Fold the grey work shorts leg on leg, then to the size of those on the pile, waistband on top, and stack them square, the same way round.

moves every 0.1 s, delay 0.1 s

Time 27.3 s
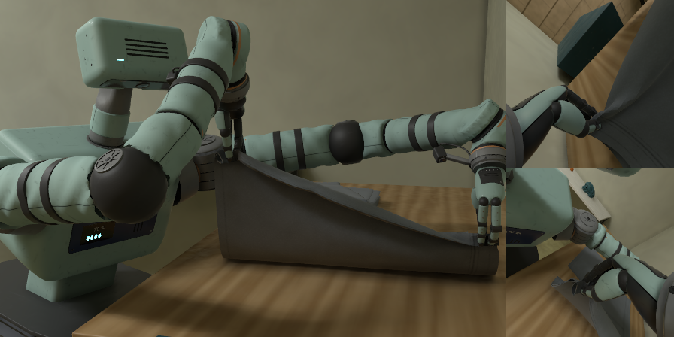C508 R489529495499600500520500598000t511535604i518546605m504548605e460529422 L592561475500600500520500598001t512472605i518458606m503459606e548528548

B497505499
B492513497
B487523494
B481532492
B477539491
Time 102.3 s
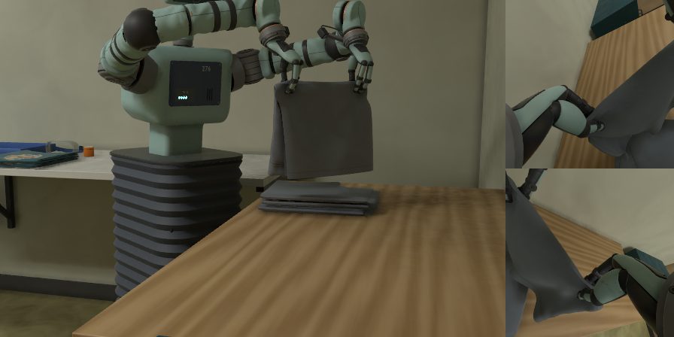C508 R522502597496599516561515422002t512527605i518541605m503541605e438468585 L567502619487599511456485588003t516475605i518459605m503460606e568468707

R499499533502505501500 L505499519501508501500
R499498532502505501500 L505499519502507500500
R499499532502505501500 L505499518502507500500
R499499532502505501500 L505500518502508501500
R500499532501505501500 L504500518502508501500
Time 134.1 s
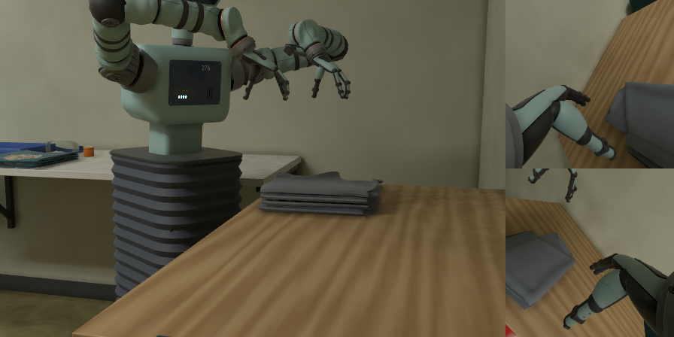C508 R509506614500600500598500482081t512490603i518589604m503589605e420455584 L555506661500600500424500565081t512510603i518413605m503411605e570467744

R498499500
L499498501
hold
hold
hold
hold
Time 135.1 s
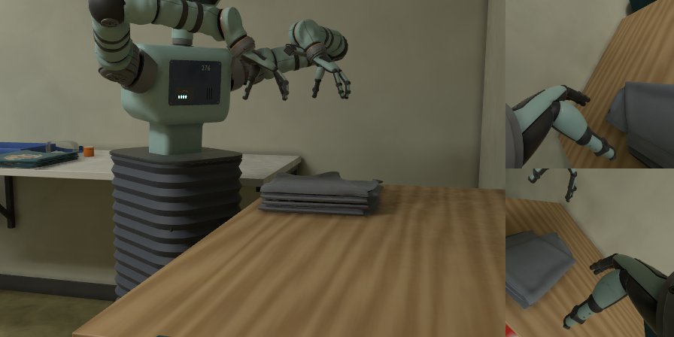C508 R508506614500600500598500482081t512490603i518589604m503589605e419455584 L555506661500600500424500565081t512510603i518413605m503411605e570467744

hold
hold
hold
hold
hold
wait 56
done
